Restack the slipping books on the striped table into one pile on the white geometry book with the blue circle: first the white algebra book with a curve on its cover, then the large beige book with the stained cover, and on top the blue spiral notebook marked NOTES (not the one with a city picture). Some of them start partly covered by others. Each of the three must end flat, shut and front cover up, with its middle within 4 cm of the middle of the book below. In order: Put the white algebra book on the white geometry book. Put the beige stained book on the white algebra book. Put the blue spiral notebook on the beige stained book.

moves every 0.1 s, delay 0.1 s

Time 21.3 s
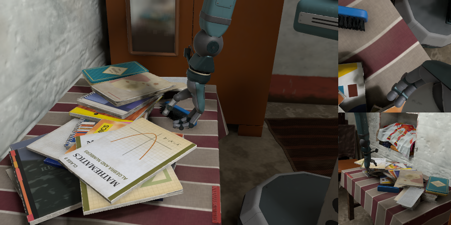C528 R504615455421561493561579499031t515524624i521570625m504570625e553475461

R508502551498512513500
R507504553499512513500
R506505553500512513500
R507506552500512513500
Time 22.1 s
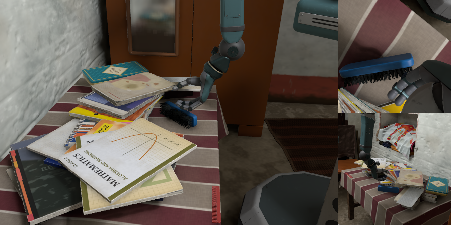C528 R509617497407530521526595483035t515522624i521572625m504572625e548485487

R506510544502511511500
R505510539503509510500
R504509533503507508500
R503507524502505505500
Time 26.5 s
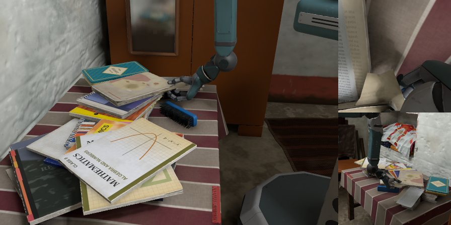C528 R502622525409507541501599485010t518535624i528558626m505562625e549500505

hold
R501497502501500501500
R501495501501500503500
R501490500501501506500
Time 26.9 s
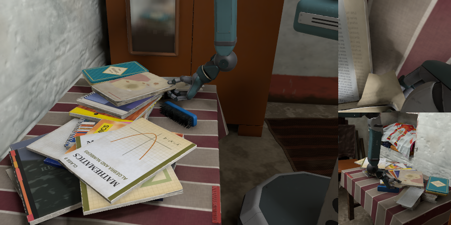C528 R502622526409507541501599485010t516536624i524559626m505562625e549500505

R501485500500502510500
R501480500498504513500
R501476499496505514500
R502474499495505515500
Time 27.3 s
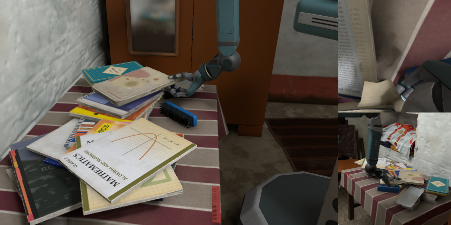C528 R503616526410497544489598485010t514535624i524557625m505563625e549500505

R502475499495505515500t510532485i496481491
R501480499496504513500m499487495
R500486499497502510500t514533485m499484494
R500492499
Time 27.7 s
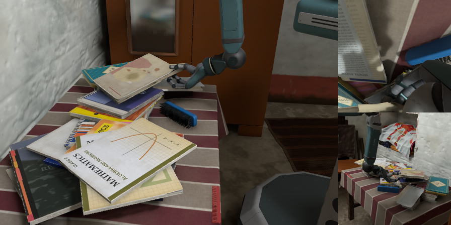C528 R504606526415485550471594479010t509534624i528552624m506566626e549497504

Rt515533485i491484492
hold
R499499499500500503500t516533484i492483491m498483493
R499499498500500504500
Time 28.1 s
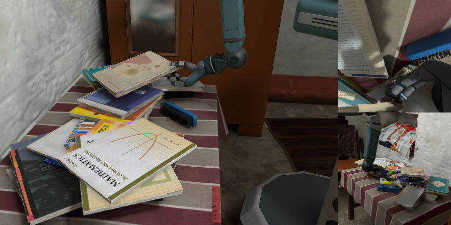C528 R504605526416483551468592479011t510534624i526553624m506567626e550497504

R499499494500499504500t518534483i495483491
R498498489499498504500
R497498480498496503500t519534483i497483492
R496497472497495503500
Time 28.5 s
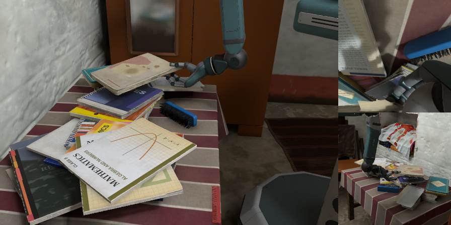C528 R503604524415482550467592478012t510534624i522555624m504566625e549498503

R495497464497493502500t519534483i500483493
R495496458496492502500i503483494m501486495
R497495453496491502500
R498495451497490503500i498480491
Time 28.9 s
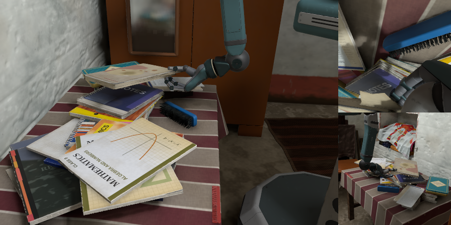C528 R502604511411484543469591471013t515533624i521558625m504564625e547496495

R500494449499489503500t513534483i497478490m500486494
R502494448499488502500i499479491
R505493447500488502500i504480492m500490495
R506493448500488503500t505533484i502478491m500494497
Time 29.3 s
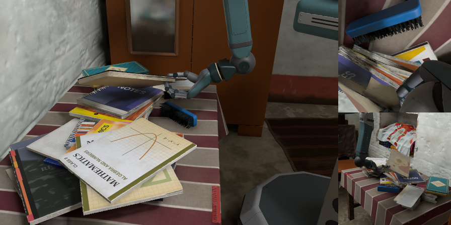C528 R501602490406485531474590465011t522534624i518560626m505559624e546494481

R509494449500488503500t501532485i497475489
R510493448500488503500i494472487
R513495450500488502500
R514496452500488502500t497530485
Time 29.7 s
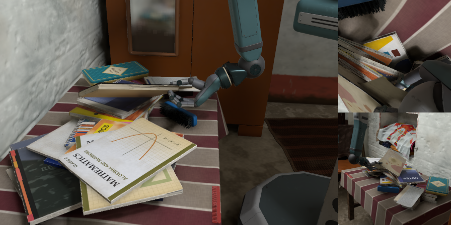C528 R505600469402485515480590461010t526535624i524561626m504560624e547493468

R515499456500489503500t497530486i498474489
R516501459500489503500
R515504464501490502500t495529486i499473488m500495498
R513506470503491500500
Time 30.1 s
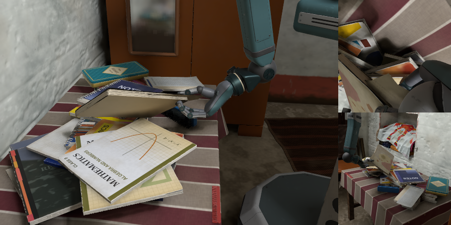C528 R511600451401485499487590459009t526536623i519562626m504558623e549493455

R510511479506492498500
R507515487508493497500t496529486
R504518493510494496500
R502520498511494495500t498529486m501491496
